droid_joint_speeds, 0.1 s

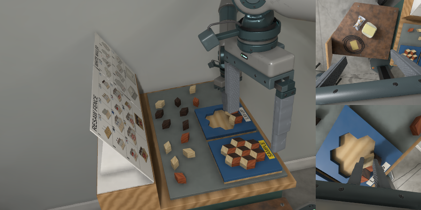R joints 50 87 -96 133 -127 59 -49, 292 -448 75, 0 0 -100, -97 -26 0, 26. L joints 121 31 -102 82 -65 98 -130, 646 197 550, 0 0 -100, 0 -100 0, 128. Torso joints 926. Base. Camera 965 610 955, -26 -79 -56, -91 39 -13

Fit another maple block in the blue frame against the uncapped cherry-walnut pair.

[-0.01, -0.02, 0.00, -0.03, 0.01, -0.02, -0.01, 0.89, 0.00, 0.00, 0.00, 0.00, 0.00, 0.00, 0.00, 0.00, 0.000, 0.000, 0.000, 0.00]
